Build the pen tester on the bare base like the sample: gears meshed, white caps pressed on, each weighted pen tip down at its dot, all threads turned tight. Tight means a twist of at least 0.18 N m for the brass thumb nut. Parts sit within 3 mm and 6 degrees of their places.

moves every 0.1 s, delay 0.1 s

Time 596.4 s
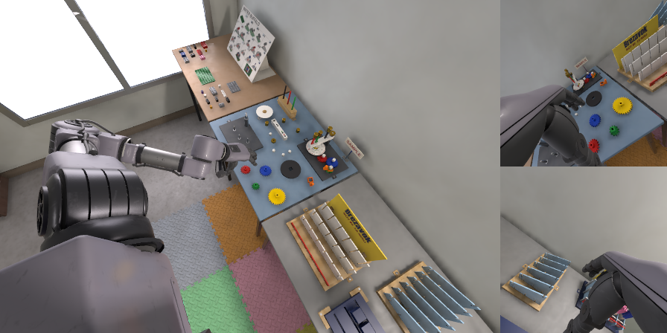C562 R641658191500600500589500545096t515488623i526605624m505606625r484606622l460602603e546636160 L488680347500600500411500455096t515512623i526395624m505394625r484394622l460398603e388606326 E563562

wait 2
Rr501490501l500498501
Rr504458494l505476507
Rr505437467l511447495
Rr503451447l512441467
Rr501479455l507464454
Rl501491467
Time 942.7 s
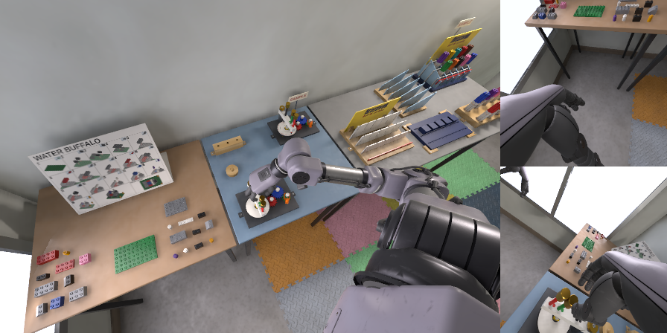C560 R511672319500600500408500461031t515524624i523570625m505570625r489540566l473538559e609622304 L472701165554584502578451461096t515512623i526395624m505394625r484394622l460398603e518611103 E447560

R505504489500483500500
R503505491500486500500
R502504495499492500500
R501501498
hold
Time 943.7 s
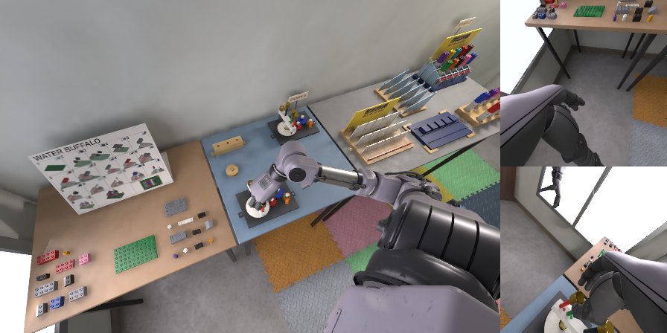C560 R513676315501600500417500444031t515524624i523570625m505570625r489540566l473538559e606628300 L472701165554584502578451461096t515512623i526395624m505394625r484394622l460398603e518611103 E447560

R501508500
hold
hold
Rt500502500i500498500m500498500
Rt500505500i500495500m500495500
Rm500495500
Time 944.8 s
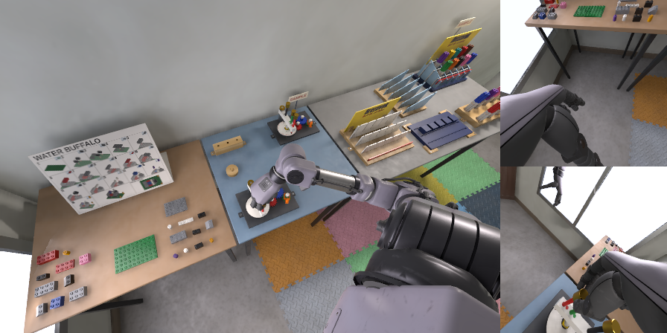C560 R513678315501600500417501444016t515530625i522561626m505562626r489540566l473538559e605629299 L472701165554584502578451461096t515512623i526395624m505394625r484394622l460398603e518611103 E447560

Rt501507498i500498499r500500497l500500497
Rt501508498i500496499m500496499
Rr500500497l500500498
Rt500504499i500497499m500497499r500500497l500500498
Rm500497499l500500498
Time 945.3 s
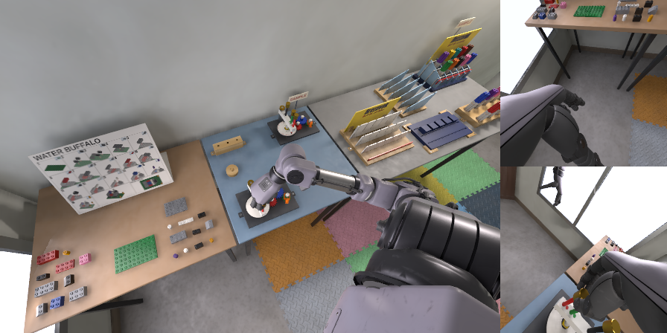C560 R513678315501600500417501444014t515532624i522561625m505562625r489540562l473538556e605629299 L472701165554584502578451461096t515512623i526395624m505394625r484394622l460398603e518611103 E447560

Rr500501498l500501498
R500500499i500498500
R501500498
hold
R501500498
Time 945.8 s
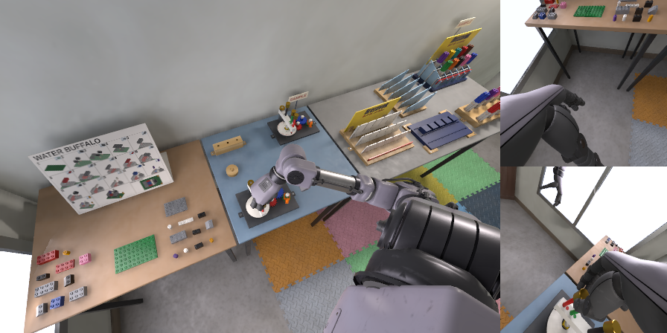C560 R514678314501600500417501444015t515532624i522561625m505562625r488541560l473539554e606629298 L472701165554584502578451461096t515512623i526395624m505394625r484394622l460398603e518611103 E447560

hold
hold
hold
Rt500506499i500497499m500496499
R500500499t501510497i500495498m500494498r500500499l500500499
Rt501511497r500501498l500501498
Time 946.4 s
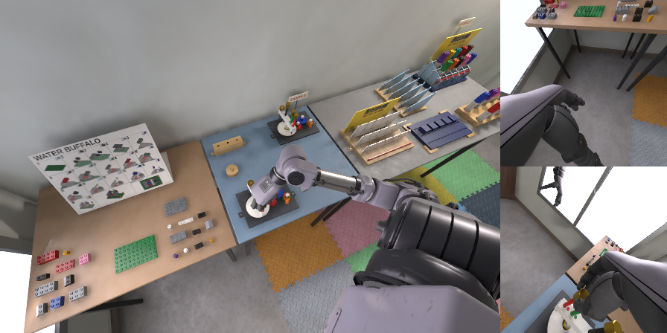C560 R514678314501600500417501444014t515532624i522560625m505561625r488541559l473539554e606629298 L472701165554584502578451461096t515512623i526395624m505394625r484394622l460398603e518611103 E447560

R501500499r500501497
Rl500501498
Rt501511497i500495499
hold
hold
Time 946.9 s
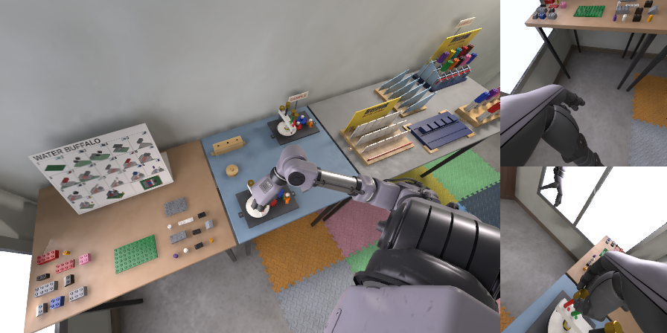C560 R514678314501600500417501444014t515532624i522560625m505561625r488542557l472540551e606629298 L472701165554584502578451461096t515512623i526395624m505394625r484394622l460398603e518611103 E447560

Rt500505499i500497499m500497499
R500499500500501500500t500499500i500500499m500499500
Ri500501500m500501500
R500500500500500500500i500501500
Rt500500499i500501500m500501500
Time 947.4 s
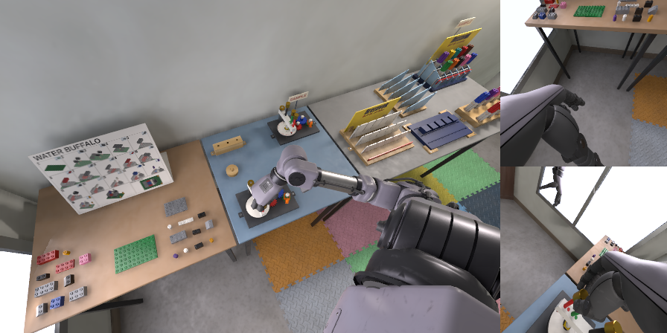C560 R514678314501600500417501444017t515530624i522562625m505562626r488542556l472540551e606629298 L472701165554584502578451461096t515512623i526395624m505394625r484394622l460398603e518611103 E447560

Rt500499500i500502500m500502500
Rt500495500i501505500m500506500r500500501l500500501
Rt500493500i501507500m500507499r500499504l500499504
Rt500495500r500499505l501498505
Rm500502500r500499505l501498506
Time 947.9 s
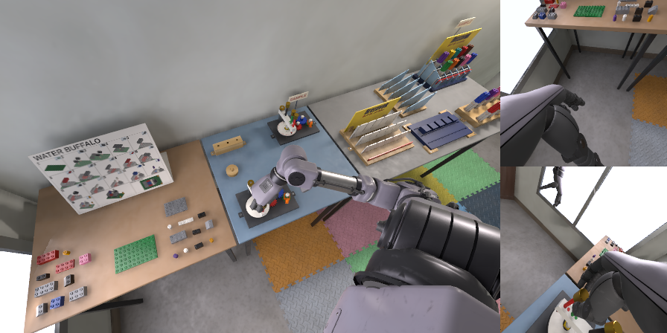C560 R514678314501600500417501444030t515524624i522568625m505569625r488541560l473539554e606629298 L472701165554584502578451461096t515512623i526395624m505394625r484394622l460398603e518611103 E447560

R500498500r500499505
R500489500i500501500r500499504l500500503
R500481500
R500480502500504500500l500500501
R499485503500510500500r500500501
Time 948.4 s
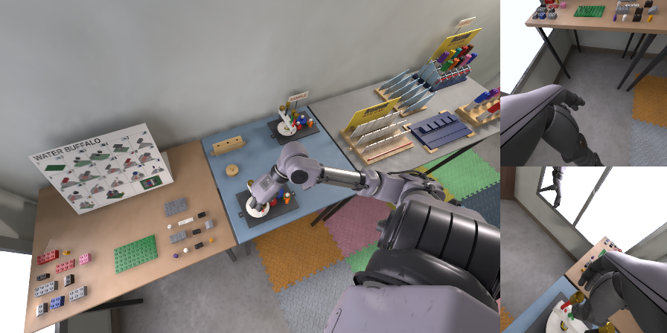C560 R514672314501600500416501446031t515524624i523570625m505570625r489540565l473538559e609622304 L472701165554584502578451461096t515512623i526395624m505394625r484394622l460398603e518611103 E447560

R498491504500514501500
R497496505499517501500
R497499506500518501500
R497501506500518500500
R497503505500518500500
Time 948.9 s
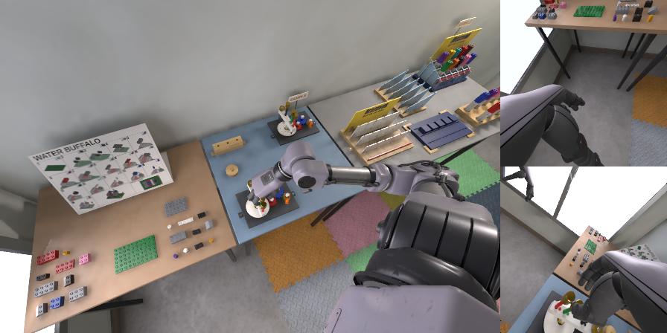C560 R512670317500600500404500472031t515524624i523570625m505570625r489540566l473538559e613618304 L472701165554584502578451461096t515512623i526395624m505394625r484394622l460398603e518611103 E447560

R497504506500518500500
R498504505500518500500
R498504505501518500500
R498505505501518500500
R498506504500518500500
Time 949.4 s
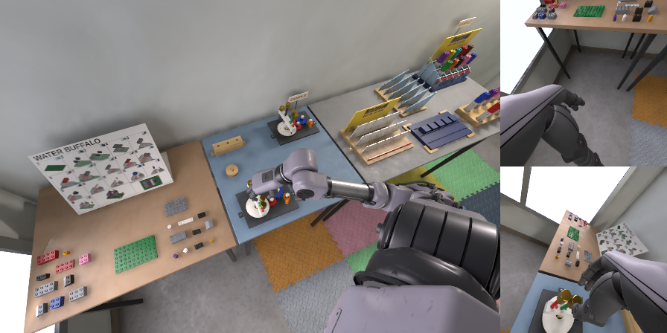C560 R511672319500600500400500504031t515524624i523570625m505570625r489540566l473538559e611629291 L472701165554584502578451461096t515512623i526395624m505394625r484394622l460398603e518611103 E447560

R499505503500516500500
R499504502501513500500
R499503501501507500500
hold
R501500501500500500500
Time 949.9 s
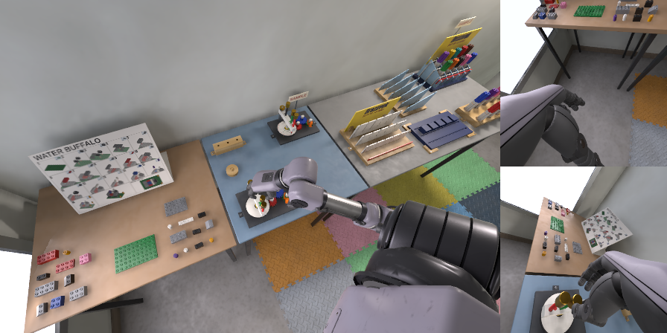C560 R511674320500600500402500522031t515524624i523570625m505570625r489540566l473538559e607636281 L472701165554584502578451461096t515512623i526395624m505394625r484394622l460398603e518611103 E447560

hold
hold
R500505500
R500510501
R501513501
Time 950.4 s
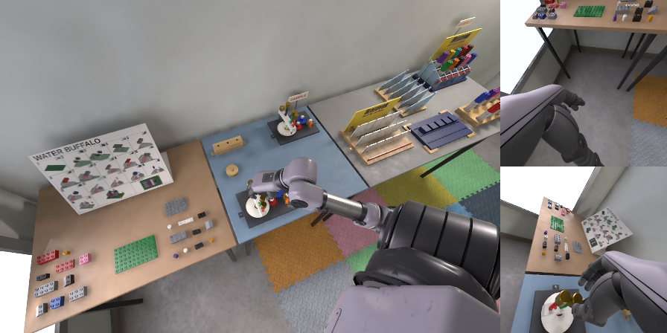C560 R511676321500600500402500522031t515524624i523570625m505570625r489540566l473538559e607637280 L472701165554584502578451461096t515512623i526395624m505394625r484394622l460398603e518611103 E447560

R501511501
R501507501
R500503500
hold
R500500500
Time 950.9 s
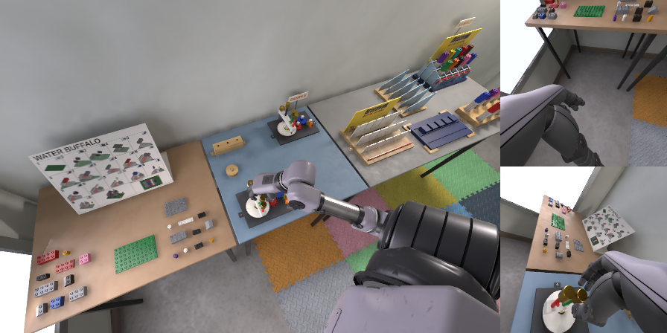C560 R511679321500600500402500522031t515524624i523570625m505570625r489540566l473538559e606638278 L472701165554584502578451461096t515512623i526395624m505394625r484394622l460398603e518611103 E447560

hold
R499500501
R497500502
R497500502
R498500501
R498500500
R498500500
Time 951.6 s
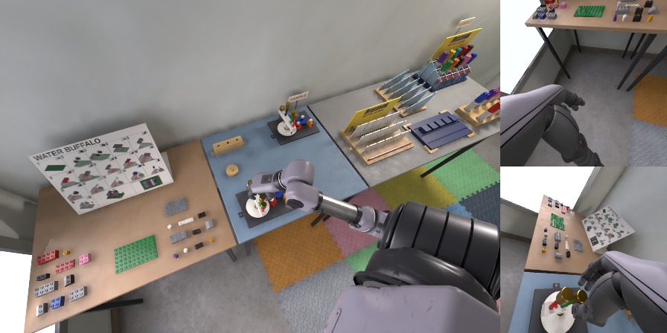C560 R510679321500600500402500522031t515524624i523570625m505570625r489540566l473538559e604639278 L472701165554584502578451461096t515512623i526395624m505394625r484394622l460398603e518611103 E447560

R497500500
hold
R499500500
hold
hold
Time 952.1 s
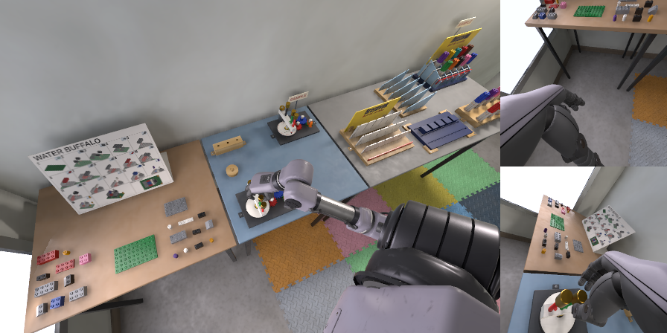C560 R509679322500600500402500522031t515524624i523570625m505570625r489540566l473538559e603640277 L472701165554584502578451461096t515512623i526395624m505394625r484394622l460398603e518611103 E447560

R500500502
R500500504
R500500504
R500500503
R499500502
hold
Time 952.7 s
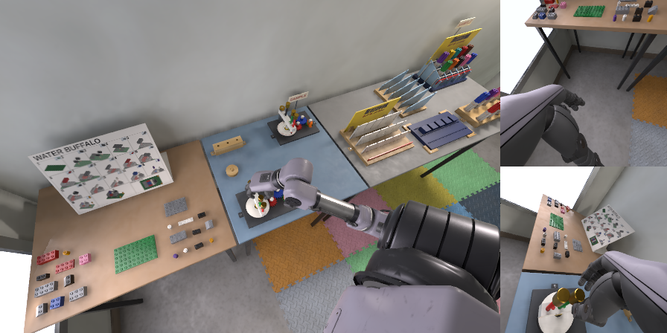C560 R509679323500600500402500522031t515524624i523570625m505570625r489540566l473538559e603639279 L472701165554584502578451461096t515512623i526395624m505394625r484394622l460398603e518611103 E447560

R499500500
hold
hold
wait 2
R501499500
R502498500
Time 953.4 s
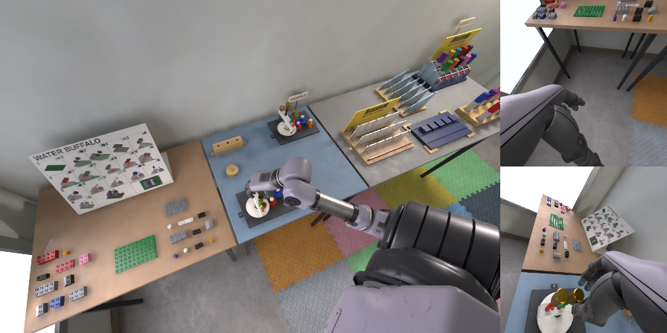C560 R509679323500600500402500522031t515524624i523570625m505570625r489540566l473538559e603639279 L472701165554584502578451461096t515512623i526395624m505394625r484394622l460398603e518611103 E447560

R503495500
R502487500
R502480498500499499500
R504481493500493499500
R507487486500487500500
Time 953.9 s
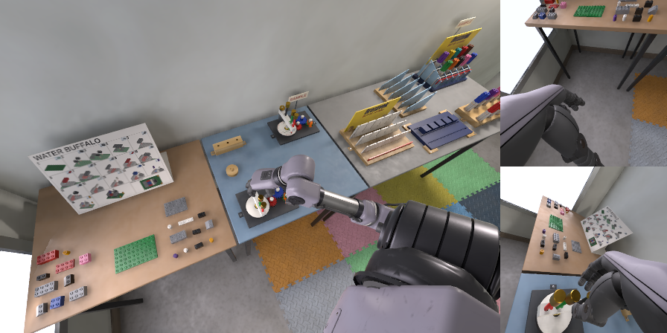C560 R510673323500600500402500521031t515524624i523570625m505570625r489540566l473538559e608634286 L472701165554584502578451461096t515512623i526395624m505394625r484394622l460398603e518611103 E447560

R510495481500483500500
R510499479500482500500
R509503479499482500500
R509505481499483500500
R508508484500484500500
